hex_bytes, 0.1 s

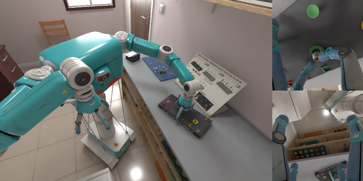R -158 422 280, 0 100 0, 57 0 82, 126, tips 0 -73 123, 72 0 123, 0 72 123, -72 0 123. L 321 691 527, 0 100 0, 82 0 -57, 9, tips 0 11 111, 86 0 116, 0 -12 112, -86 0 116. Base. Camera 745, 1 70 72, 100 -2 0

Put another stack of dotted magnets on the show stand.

8008008008008008000008008008008008008008008008008008008007FF801824800800800FFF800800800800800800800800800800800800800800800
